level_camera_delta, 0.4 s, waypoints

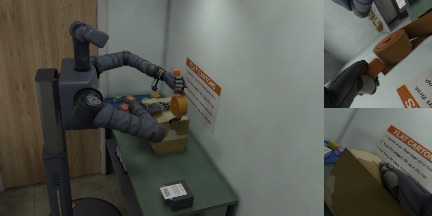R 39 977 1582, 32 90 30, 66 -44 61, 28, tips 50 105 74, 27 143 96, 4 153 101, -18 145 97, -40 123 85. L 194 690 1451, 100 5 3, -2 -5 100, 0, tips 16 -60 107, 20 -40 79, 5 -34 76, -7 -27 73, -18 -28 73. Base. Camera 1153, 4 50 87, 100 -8 0

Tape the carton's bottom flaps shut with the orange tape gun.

R500511497497501504485t500499502i500497504m498489511r500495504l500500499 L489501536484499495500t499481484i500503493m501502495r500499497l502500497
